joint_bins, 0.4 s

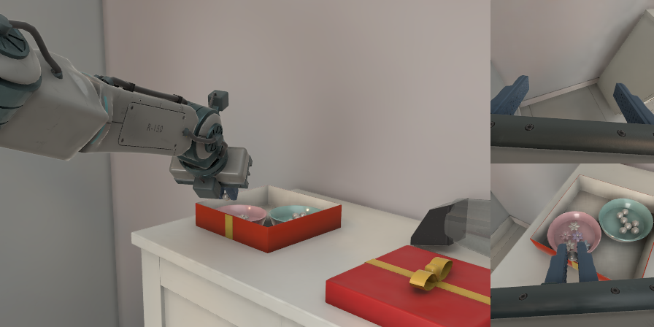R joints -21 48 102 58 -26 164, 495 -459 881, 76 22 -61, 28 -96 0, 12. L joints 15 28 88 71 -65 134, 655 314 974, 57 -62 -54, -68 -72 11, 110. Torso joints 870. Camera -283 -964 1138, 84 50 -22, 52 -86 0

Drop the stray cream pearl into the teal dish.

173 113 83 142 116 100 23 128 128 129 128 128 128 255 128
